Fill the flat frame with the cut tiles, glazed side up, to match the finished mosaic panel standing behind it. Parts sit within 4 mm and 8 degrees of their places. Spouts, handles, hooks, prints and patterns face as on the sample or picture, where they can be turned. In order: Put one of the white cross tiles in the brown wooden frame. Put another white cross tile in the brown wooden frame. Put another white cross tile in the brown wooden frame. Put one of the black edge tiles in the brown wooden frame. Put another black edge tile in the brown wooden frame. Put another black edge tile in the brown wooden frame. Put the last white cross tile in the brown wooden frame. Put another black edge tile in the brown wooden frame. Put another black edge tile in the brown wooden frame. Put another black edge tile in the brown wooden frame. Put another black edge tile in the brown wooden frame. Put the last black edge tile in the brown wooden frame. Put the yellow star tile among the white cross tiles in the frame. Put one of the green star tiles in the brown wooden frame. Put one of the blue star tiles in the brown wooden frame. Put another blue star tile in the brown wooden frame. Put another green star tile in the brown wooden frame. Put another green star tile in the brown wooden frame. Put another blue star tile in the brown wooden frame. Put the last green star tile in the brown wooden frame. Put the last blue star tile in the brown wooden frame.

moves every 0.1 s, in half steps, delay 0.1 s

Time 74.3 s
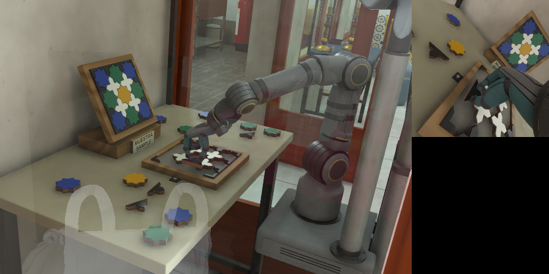C523 R502624507500600500411500545006t513525604i513551605m506538553e598561527

R500504497499500501500
hold
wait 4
R500498503
R500498506
hold
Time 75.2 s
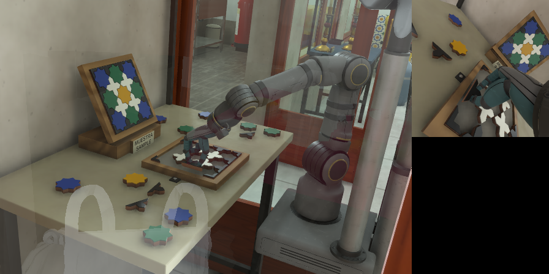C523 R502625506499600500411500545006t513525604i513551605m506538553e598561527

hold
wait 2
R501502499
R501508499501498499500
R503514497
R501520499
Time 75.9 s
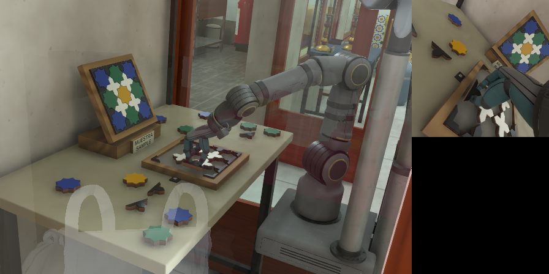C523 R503625506499600500411500545006t513525604i513551605m506538553e598561527

R501522501
R500520503
hold
R499508501
hold
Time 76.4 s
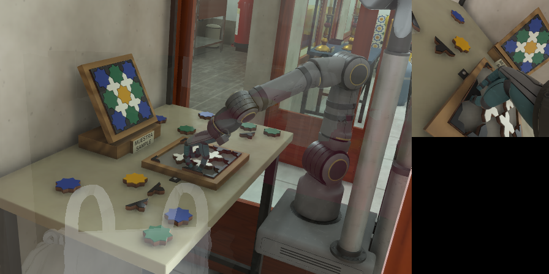C523 R503629506500600500410500544006t513525604i513551605m506538553e597561526

hold
hold
hold
Rt501505499i501495499
Rt501500500i500499500
Rt500499500i500501500
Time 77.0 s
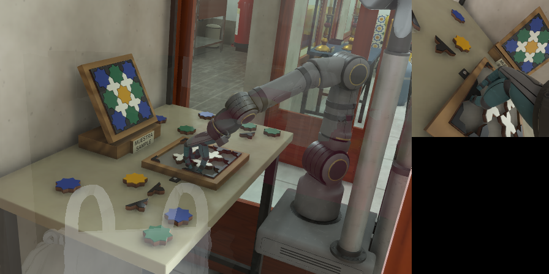C523 R503629506500600500410500544007t513525604i513551605m506538553e597561526

Rt500498500i500501500
Rt500498500i500502500
Rt500497500i500503500
R500498503t500493500i500509500m500498503
R500492503m500500505
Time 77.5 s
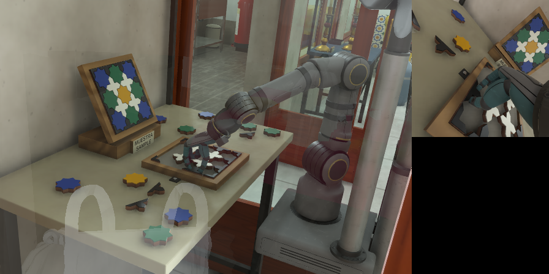C523 R503629506500600500410500544012t513522604i513554605m506538553e597561526

R499478501m499500506
R497462497500498500500i500503500m499500505
R486454479500484500500m500499504
R473456459500470500500m500499503
R461470442500456500500m500500502
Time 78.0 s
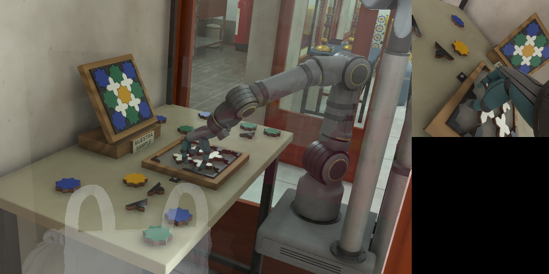C523 R502624505500600501409500541021t513516604i513562605m505537560e598561527

R455484434499450501500
R453492433497448500500m500500501
R453496433497446500500
R455498431499446501500
R453500430499446501500
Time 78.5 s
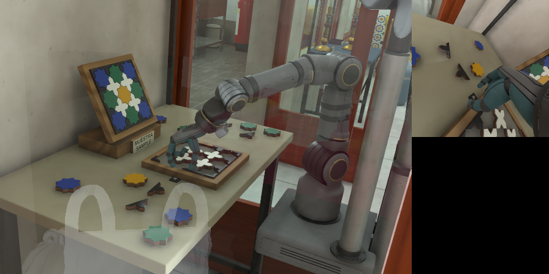C523 R494621492500600500400500509021t513516604i513562605m505536562e592561524

R453500430499446501500
R452500431500446500500
R453498433500446500500
R453498433500446500500
R455500431499446501500
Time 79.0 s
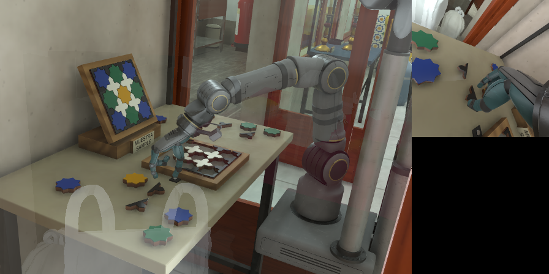C523 R485621478500600500404501473021t513516604i513562605m505536562e581562519

R455502431499446501500
R455512431497448500500
R458522437497450500500
R465534452497462500500
R479538470499474501500
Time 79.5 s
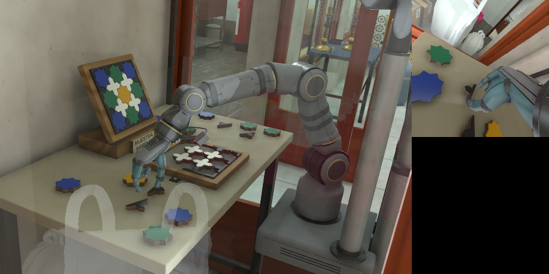C523 R476623464501600500419501441021t513516604i513562605m505536562e568567514

R489534485
R494524495
hold
hold
hold
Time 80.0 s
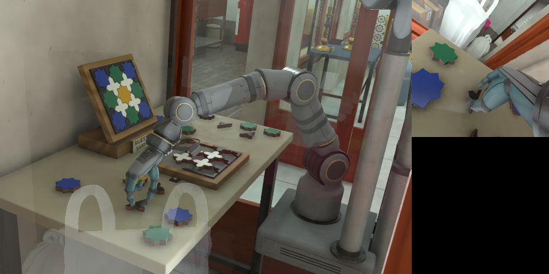C523 R474629461500600500424500435021t513516604i513562605m505536562e562570513

R501500501
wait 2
R503508503500498500500t500505500i500495500
R503518503e501502493
R503522503i500495500
R501520501t500504500i500495500
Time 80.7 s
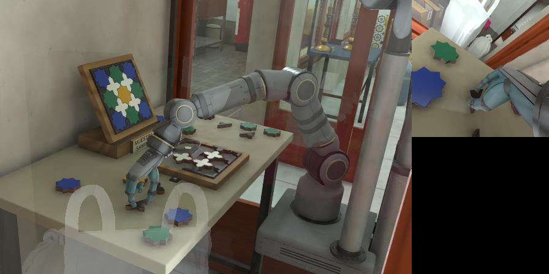C523 R474630461500600500425500434015t513520604i513559605m505536562e562570513

Rt500504500i500495500
Ri500495500
Rt499504500i500495500
Rt499504500i500495500
Rt499502500
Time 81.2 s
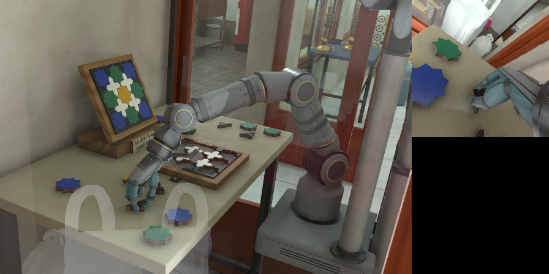C523 R474633461500600500425500434008t513524604i513552606m505536562e562571512

R500496503t500503499i500496498
R500480503t501507498i501492497m500500498
R500460508500498500500t502511497i502489496m500500497
R506438532500494500500
R510430566500490500500t501511497m500500497
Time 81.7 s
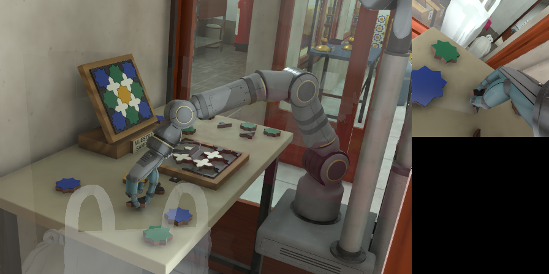C523 R474629461500600500425500434006t513525604i513550605m505537560e563570512

R515440601500484500500m500500497
R519460627500480500500
R521480642500476500500
R522490648500474500500m500500497
R522496651500474500500
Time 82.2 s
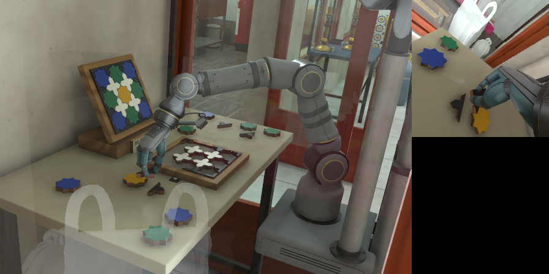C523 R477620482500600500433500426006t513525604i513550605m505537557e568566520

R523498649500476500500
R522500651500476500500m500500498
R523500649501476499500
R522504648501476499500
R521510639501476499500
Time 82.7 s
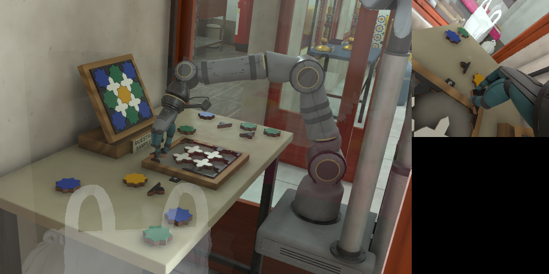C523 R481620511500600500446500416006t513525604i513550605m505537554e571565527

R517518608499482499500
R511524573499488499500
R506522538500494500500
R504516520
hold
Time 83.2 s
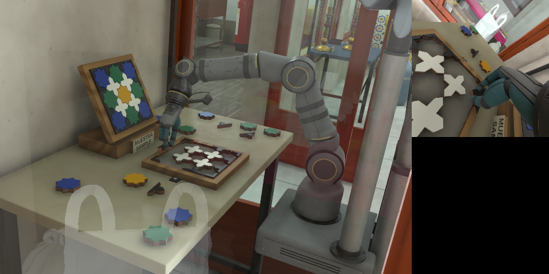C523 R484624528500600500455500411006t513525604i513550605m505537553e568567533

R500504506
hold
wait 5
R501498499
hold
hold
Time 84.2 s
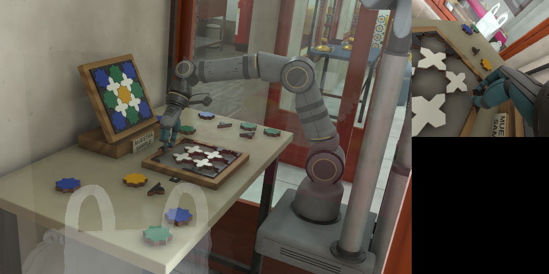C523 R484625529500600500455500411006t513525604i513550605m505537553e567567533

hold
hold
R500504503
R500508503499504499500
R500516503
R501520501
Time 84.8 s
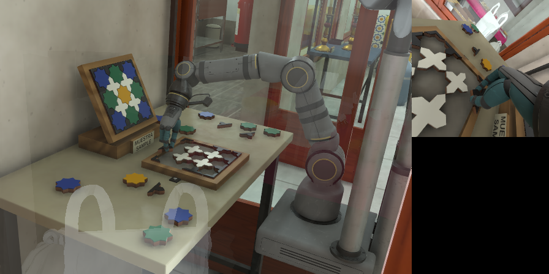C523 R484625529500600500455500411006t513525604i513550605m505537553e567567533

R501522501
R500518500
R499512501
R499508501
hold
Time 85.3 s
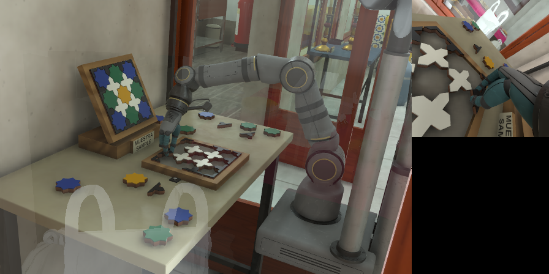C523 R484629529500600499454500411006t513525604i513550605m505537553e567567533

hold
R501500501
hold
hold
hold
Rt501506499i501495499
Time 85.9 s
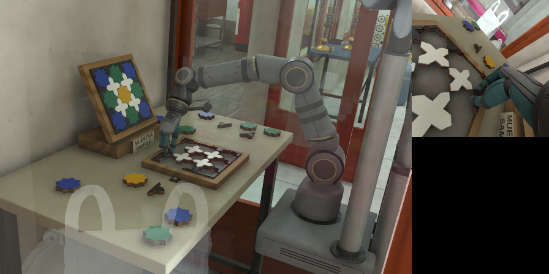C523 R484629529500600500454500411006t513525604i513550605m505537553e567567533

Rt501500500i500499500
Rt500499500i500501500
Rt500498500i500501500
Rt500498500i500502500
Rt500497500i500503500
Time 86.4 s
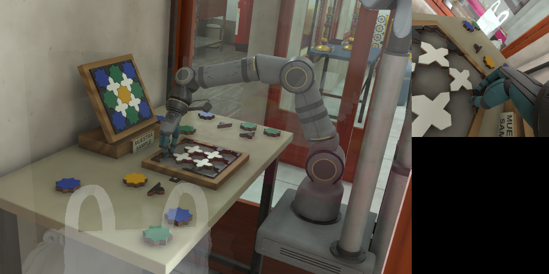C523 R484629529500600500454500411009t513523605i513552606m505537553e567567533

R500498500t500492500i500509500m500500503
R500492500t500494500
R500478500i500507500m500500506
R500462492m500500505
R500456459501496501500m500500505
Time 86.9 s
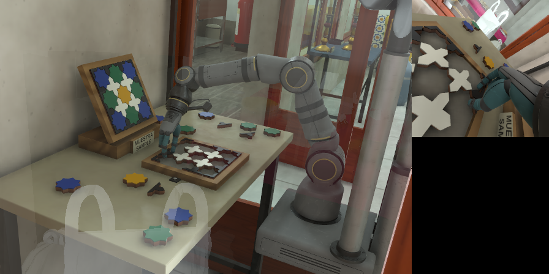C523 R484629529500600500454500411020t513517605i513561606m505537557e567567533

R497456418501494501500
R497468380501492501500m500500502
R496482360500492500500
R497492350500490500500
R495500349500490500500
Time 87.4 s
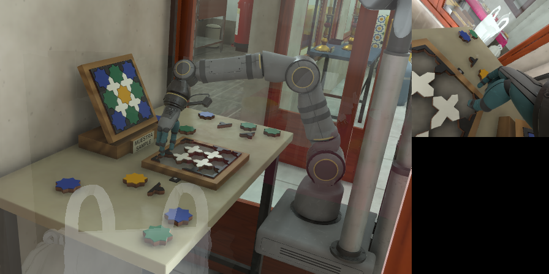C523 R483621513500600501457501410021t513516605i513562606m505536562e569566529

R495512352500490500500
R497524364499492501500
R499534398499494501500
R499538436
R499532469
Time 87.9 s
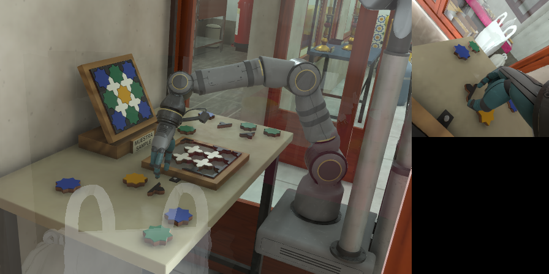C523 R483624486500600501462501407021t513516605i513562606m505536562e566567524

R500522489
R501512496
hold
hold
hold
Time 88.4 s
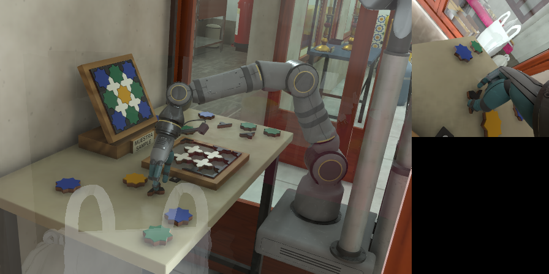C523 R483629481500600501463500407021t513516605i513562606m505536562e565568523

R499510501t500503500i500497500
R499520501t500505500i500494500
R499524501499500499500t500505500
R500518503t499505500i499494500
R500510503t500504500i500494500
Rt500504500i500494500
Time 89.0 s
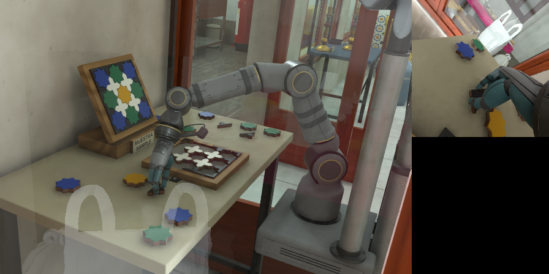C523 R483632481500600500463500407013t513521605i513557606m505536562e564568523

Rt500504500i501493500
Rt500504500i501493500
Rt500502499i500496499
R500498503t501506498i501493497m500500499
R500484503t501511496i502489495m500500497
